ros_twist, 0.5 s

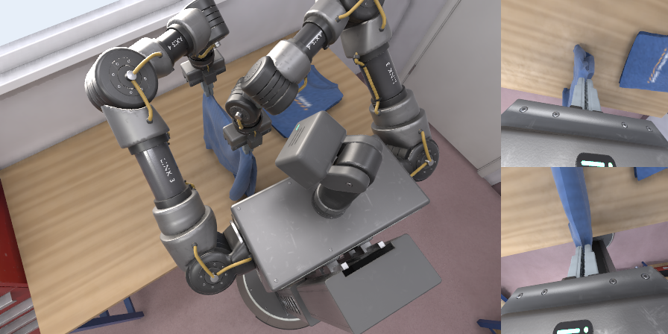R 301 55 334, 0 2 -100, 7 -100 -2, 4. L 532 71 331, 0 2 -100, 7 -100 -2, 3. Base. Camera -32 204 1021, 37 -17 -91, -46 -89 -2

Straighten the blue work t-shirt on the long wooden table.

right_twist: {linear: {x: 0.000, y: 0.002, z: 0.047}, angular: {x: 0.00, y: 0.00, z: 0.00}}
right_gripper: {position: 0.000}
left_twist: {linear: {x: 0.001, y: 0.004, z: 0.048}, angular: {x: -0.02, y: 0.00, z: 0.00}}
left_gripper: {position: 0.005}
cmd_vel: {linear: {x: 0.000, y: 0.000}, angular: {z: 0.000}}
